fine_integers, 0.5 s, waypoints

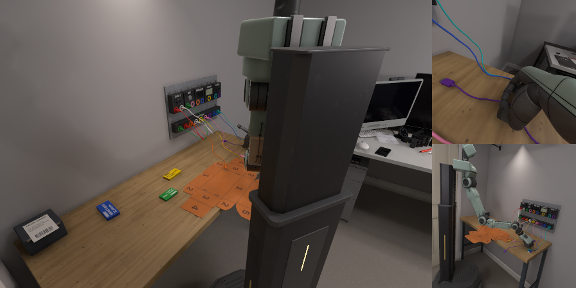R 701 -322 -1, 33 24 -91, 58 -82 0, 0, tips 23 46 129, 26 62 131, 8 54 76, -14 52 68. Base. Camera -448 383 689, 82 -35 -45, -39 -92 0
70092,-32226,-94,-28135,-8923,-5992,0,2314,4586,12891,2583,6187,13134,836,5394,7639,-1398,5153,6785,0,0,0

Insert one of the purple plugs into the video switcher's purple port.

70107,-32197,-68,-28138,-8921,-5992,1570,2216,3141,12890,2269,8034,13101,739,5302,8912,-1294,4804,7894,4,0,6
